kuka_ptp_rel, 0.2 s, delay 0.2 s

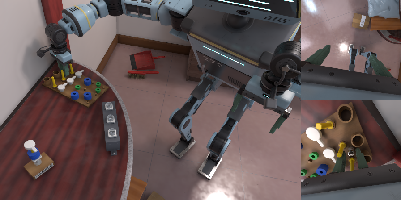R joints 102 81 -77 76 89 -76 -3, 466 -638 44, -1 -1 -100, -5 -100 1, 28. L joints 151 53 -83 131 116 -99 81, 380 206 297, 0 0 -100, 0 -100 0, 110. Torso joints 210. Base. Camera 961 229 805, -59 -40 -70, -63 77 9

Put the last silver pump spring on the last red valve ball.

R: GRIP(15.8)
